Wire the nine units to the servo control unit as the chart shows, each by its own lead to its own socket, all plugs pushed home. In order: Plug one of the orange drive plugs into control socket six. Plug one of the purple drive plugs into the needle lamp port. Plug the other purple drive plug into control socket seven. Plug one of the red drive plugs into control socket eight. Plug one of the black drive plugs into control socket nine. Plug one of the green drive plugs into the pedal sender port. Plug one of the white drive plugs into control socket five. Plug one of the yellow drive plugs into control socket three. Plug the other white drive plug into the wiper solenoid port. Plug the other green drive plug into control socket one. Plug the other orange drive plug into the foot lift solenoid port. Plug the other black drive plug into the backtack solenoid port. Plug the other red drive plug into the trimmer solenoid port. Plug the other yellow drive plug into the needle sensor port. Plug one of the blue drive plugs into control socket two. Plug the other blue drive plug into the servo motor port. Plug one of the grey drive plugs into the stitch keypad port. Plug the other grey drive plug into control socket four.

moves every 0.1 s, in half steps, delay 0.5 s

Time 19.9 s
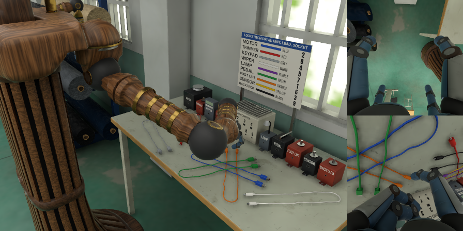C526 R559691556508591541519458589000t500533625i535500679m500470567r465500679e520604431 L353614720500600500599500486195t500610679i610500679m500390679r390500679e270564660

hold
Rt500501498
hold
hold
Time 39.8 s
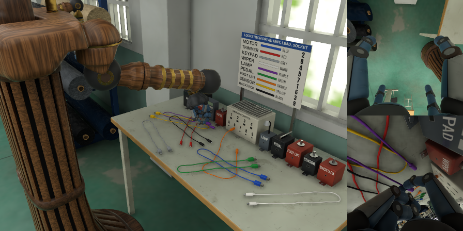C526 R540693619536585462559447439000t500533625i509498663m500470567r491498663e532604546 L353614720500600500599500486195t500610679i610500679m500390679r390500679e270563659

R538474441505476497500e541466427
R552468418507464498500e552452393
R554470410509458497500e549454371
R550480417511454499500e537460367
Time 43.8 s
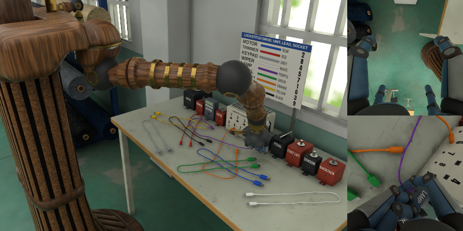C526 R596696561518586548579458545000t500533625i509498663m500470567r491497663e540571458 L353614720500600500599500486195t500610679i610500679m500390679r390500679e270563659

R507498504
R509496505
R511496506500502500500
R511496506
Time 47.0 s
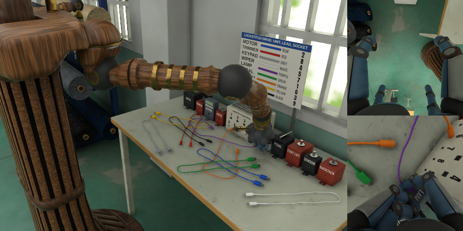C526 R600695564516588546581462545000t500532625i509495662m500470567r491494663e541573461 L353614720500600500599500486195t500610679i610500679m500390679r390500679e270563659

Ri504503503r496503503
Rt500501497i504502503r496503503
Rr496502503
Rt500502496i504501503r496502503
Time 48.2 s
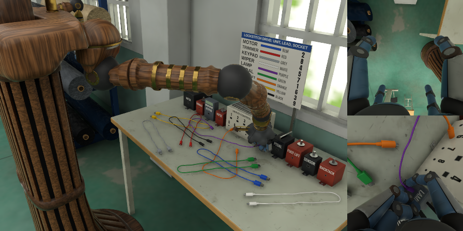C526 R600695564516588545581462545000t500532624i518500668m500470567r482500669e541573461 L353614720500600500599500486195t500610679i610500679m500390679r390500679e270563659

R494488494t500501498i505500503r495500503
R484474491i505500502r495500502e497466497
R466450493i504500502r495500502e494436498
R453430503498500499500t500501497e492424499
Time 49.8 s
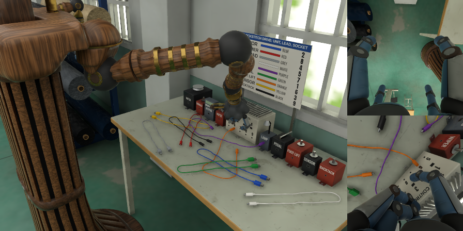C526 R575677593526590534577460549000t500533625i531500676m500470567r468500677e544552487 L353614720500600500599500486195t500610679i610500679m500390679r390500679e270563659

R465532556t500502496i501500501r499500501e493534572
R476536534t500502497
R489528513500500500500i501500501
R496518501
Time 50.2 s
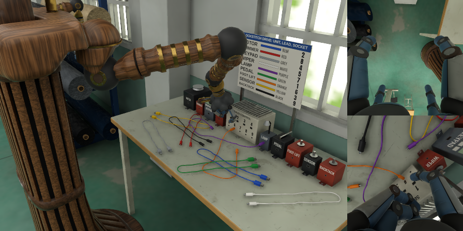C526 R563679612532591526575459552000t500533625i533500677m500470567r466500678e545556510 L353614720500600500599500486195t500610679i610500679m500390679r390500679e270563659

Rt500501498
Rt500500498
hold
Rt500501497
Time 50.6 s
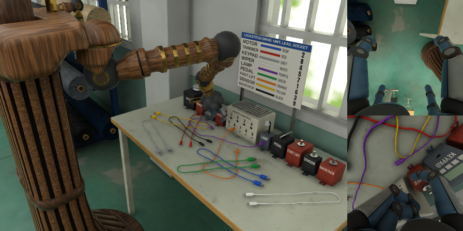C526 R556687623534591524574459553000t500533625i534500678m500470567r465500679e544563521 L353614720500600500599500486195t500610679i610500679m500390679r390500679e270563659

Rt500501496
Rt500502496
hold
Rt500502497
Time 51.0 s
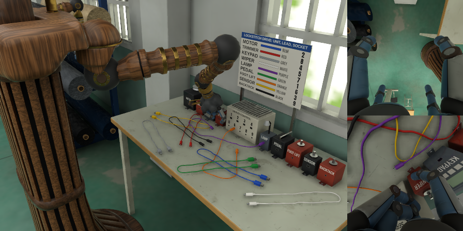C526 R556688623534591524574459553000t500532625i535500679m500470567r465500679e544564521 L353614720500600500599500486195t500610679i610500679m500390679r390500679e270563659

R499500497
R501508498t500501498
R500516500
R497532501
R497544501e499536516
R496542494t500501497e498528512
R488532486
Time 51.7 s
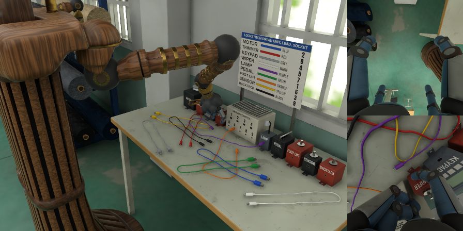C526 R556688623534591524574459553000t500533625i535500679m500470567r465500679e544564521 L353614720500600500599500486195t500610679i610500679m500390679r390500679e270563659

R481516473
R480502466t500502497
R479498462
R479494462500502500500t500501497i499500500e504496480
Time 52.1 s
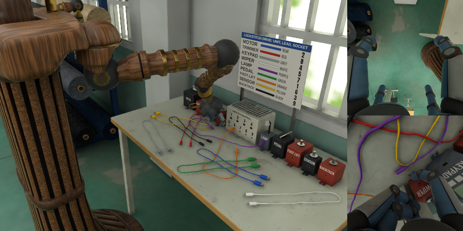C526 R556697624534591524574459553000t500533625i535500679m500470567r465500679e544570524 L353614720500600500599500486195t500610679i610500679m500390679r390500679e270563659

R483476474500506500500t500500498i499499500e501480490
R489458488500512500500e497472501
R489462501500528500500t500501497e494488523
R487474506500544500500e493504542
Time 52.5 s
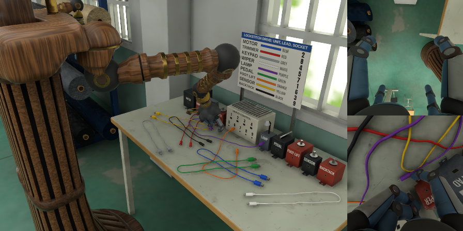C526 R551699617534591524574458553000t500533625i535500679m500470567r465500679e545572519 L353614720500600500599500486195t500610679i610500679m500390679r390500679e270564659

R486484510500550500500t500502496i500501500e490514549 Le503502505
R487492508498550499500e487520553
R487492508498550499500t500502497e488524551
R488490511500550500500e486520550
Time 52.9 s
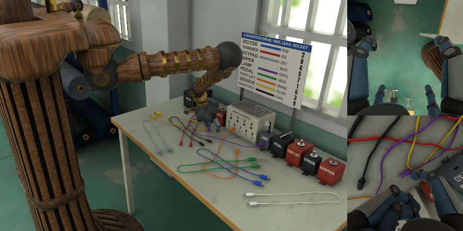C526 R549693614537591521579458544000t500532625i534499679m500471567r465500679e545567518 L353614720500600500599500486195t500610679i610500679m500390679r390500679e270563659

R489492509500550500500t500501498e486520550 Le504496506
R487494508498548499500t500500498e486526550
R488490511500548500500e484520548
R487498506500548500500t500501497e483524545
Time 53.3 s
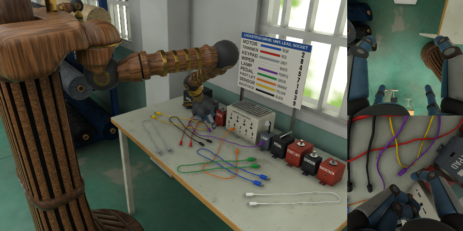C526 R546691616541591508589458516000t500533624i534500679m500470567r465500679e543571527 L353615720500600500599500486195t500610679i610500679m500390679r390500679e270564659

R491494508499544497500t500501496e485518539
R493492508498538499500t500502496e484514535
R495494503500528500500e489512526
R496496501500516500500t500502497
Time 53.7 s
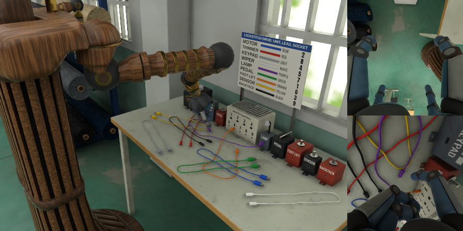C526 R543689618540591490588459477000t500532625i534500679m500471567r465500679e540575537 L353614720500600500599500486195t500610679i610500679m500390679r390500679e270563659

R497500497500506500500
Rt500501498
hold
hold
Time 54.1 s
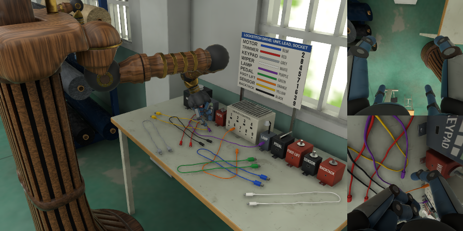C526 R542688620536591479579458455000t500533625i534500679m500471567r465500679e538577543 L353614720500600500599500486195t500610679i610500679m500390679r390500679e270564659

hold
R502502501503506497500t500501499
R503504503508514496500t500501498
R503506505511522493500
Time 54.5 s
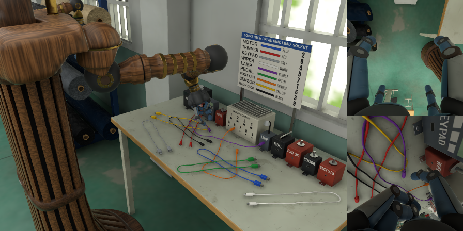C526 R541688620535591478577458451000t500533625i534500679m500471567r465500679e537578543 L353614720500600500599500486195t500610679i610500679m500390679r390500679e270564659

R504510508512526489500t500501498
R504514508512528489500
R505514510513528487500t500500499e489516520
R505520510513528487500t500500499e489520522
R502528507510524489500e487528521
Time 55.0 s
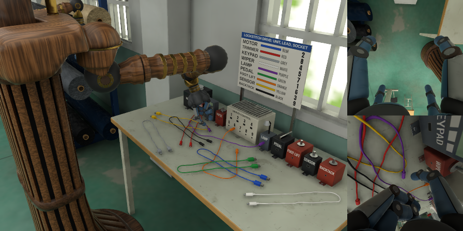C526 R542689620535591478572458444000t500533626i534500679m500471567r465500679e537580544 L353614720500600500599500486195t500610679i610500679m500390679r390500679e270564659

R501528503507514492500t500501498e491524516
R500518500
R499512496
hold
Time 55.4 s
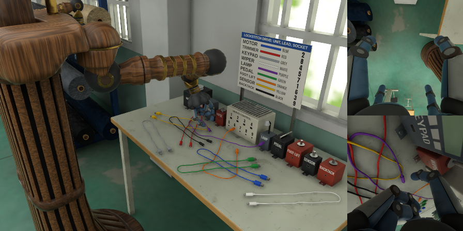C526 R543693623539589478552459425000t500532625i534500679m500471567r465500679e536583547 L353614720500600500599500486195t500610679i610500679m500390679r390500679e270564659

R501500496500502500500
hold
hold
Rt500501499
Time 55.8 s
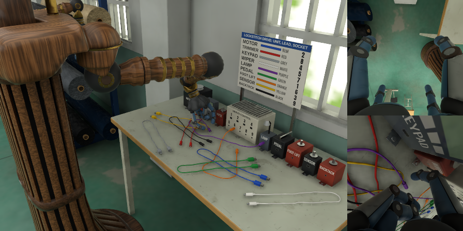C526 R543698624541589478545459421000t500532625i534500679m500471567r465500679e535587549 L353614720500600500599500486195t500610679i610500679m500390679r390500679e270564659

R499498497
hold
Ri499500500r501500500
Rt500501498
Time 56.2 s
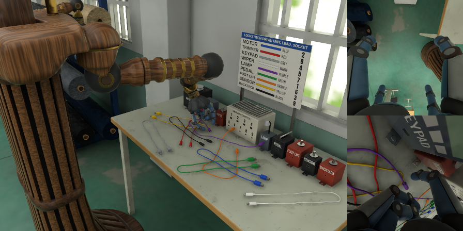C526 R543698624541588477545459420000t500533626i534500679m500471567r465500679e534587549 L353614720500600500599500486195t500610679i610500679m500390679r390500679e270564659

Ri498500499r502500499
Ri498500499r502500499
Rr502500499
Rt500500499i498500499r502500499
Ri498500499r502500499
Rr502500499
Rt500501498i498500499r502500499
Ri498500499r502500499
Rr502500499
Rt500501498i498500499r502500499
Ri498500499r502500499
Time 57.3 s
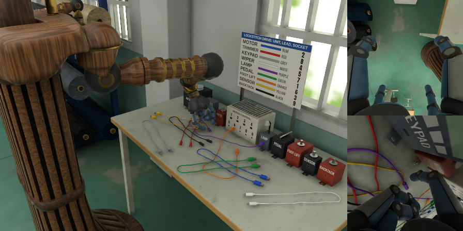C526 R543698624541588477545459420000t500532626i529500676m500471567r470500676e534587549 L353614720500600500599500486195t500610679i610500679m500390679r390500679e270564659

R501502498t500502496i483500491r517500491
R506522496502498501500r517500491e494510504
R511540493i484500490r516500491
R508530494i485500489r515500489
Ri485500489r515500489
Ri486499488r514498488
Ri486499488r514497488
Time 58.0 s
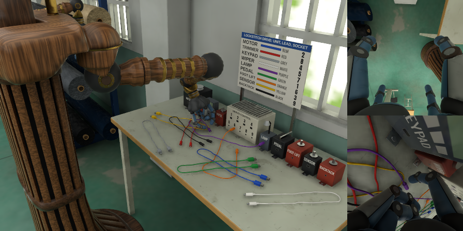C526 R544700624541589478545459421000t500533625i517500670m500471567r483500670e534588549 L353614720500600500599500486195t500610679i610500679m500390679r390500679e270564659

R501498496t500501496r513496487
R499490497r513498487
R499480497r513500487
R499470497t500502498
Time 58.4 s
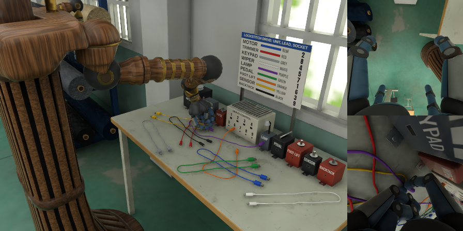C526 R545703624541589478545460421000t500533625i510501665m500471567r494501661e534590549 L353614720500600500599500486195t500610679i610500679m500390679r390500679e270563659

R501462498
R499460497e503474499
R499470497e501480504
R501482498t500501496e498490506
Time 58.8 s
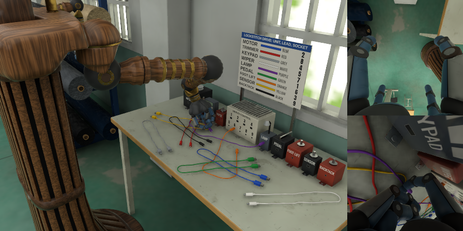C526 R545702623541589478546460421000t500533624i509499663m500471567r495499660e534589548 L353614720500600500599500486195t500610679i610500679m500390679r390500679e270563659

R499492497
hold
Rt500502498
hold
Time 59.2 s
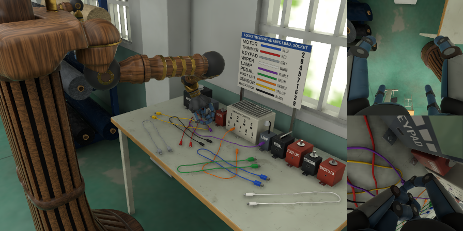C526 R545694623541589479546460420000t500533625i509500663m500471567r495500660e535584547 L353615720500600500599500486195t500610679i610500679m500390679r390500679e270563659

Ri491500499r508500499
Ri516500510r485500510
Rt500501496r485500510
Rt500501495i517500509r484500510
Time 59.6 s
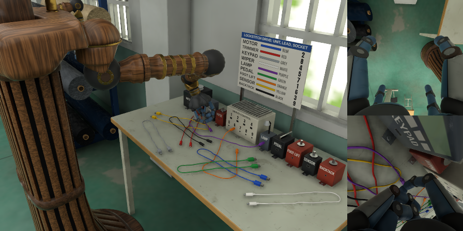C526 R545693623541589478546460421000t500533625i509500663m500471567r495500659e535583547 L353614720500600500599500486195t500610679i610500679m500390679r390500679e270563659

Rt500501496i516500508r483500509
Rt500501498r486500507
Ri508501504r488500506
Rr493500504
hold
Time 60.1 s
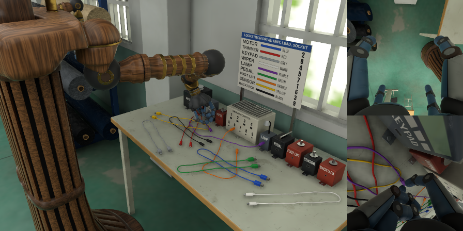C526 R545693623541589478546460421000t500533624i521500671m500471567r484500668e535583547 L353614720500600500599500486195t500610679i610500679m500390679r390500679e270563659

Ri501500500
hold
Rt500502497
hold
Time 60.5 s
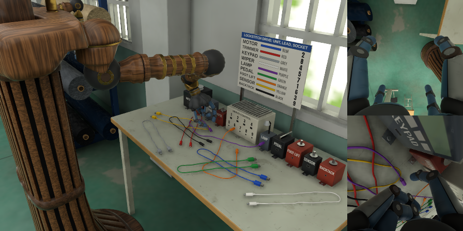C526 R545693623541589478546460421000t500533625i534500679m500471567r468500677e535583547 L353614720500600500599500486195t500610679i610500679m500390679r390500679e270563659

Rt500500499
R501504492499500502500
R502510486499500504500t500500499
R504516480496500505500t500501498
R506518477496500505500
R505516478496500505500t500501498
R506510483496500505500
R501504490
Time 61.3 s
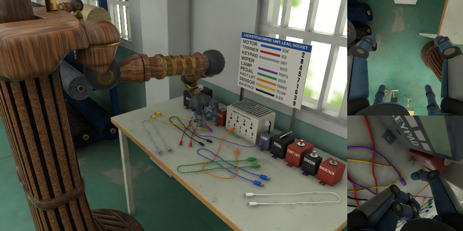C526 R545694623540589478546460421000t500532625i535500679m500471567r466500679e536584546 L353614720500600500599500486195t500610679i610500679m500390679r390500679e270563659

R499500496t500500499
hold
Rt500501499
Rt500501498i499500500r501500500
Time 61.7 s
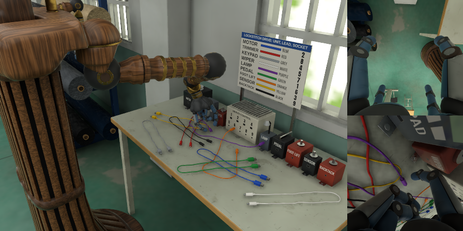C526 R546698619536590475548459422000t500532625i535500679m500471567r466500679e536587544 L353614720500600500599500486195t500610679i610500679m500390679r390500679e270563659

hold
Rt500501498i498500499r502500499
Ri498500499r502500499
Ri498500499r502500499
Ri498500499r502500499
Rt500500499i498500499r502500499
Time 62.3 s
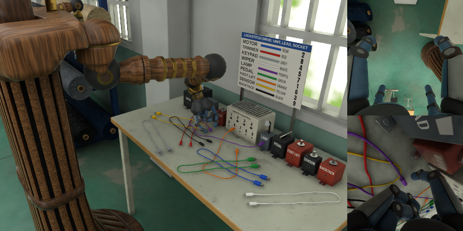C526 R546698618536590475548459422000t500532626i534500679m500471567r467500679e536587544 L353614720500600500599500486195t500610679i610500679m500390679r390500679e270563659

Ri498500499r502500499
Rt500501499i498500499r502500499
Rt500501498i498500499r502500499
Ri498500499r502500499
Rt500501498i498500499r502500499
Ri498500499r502500499
R501502496t500502496i483500491r517500491
R504520495
R507534492500502500500i484500491r516500490e494518511
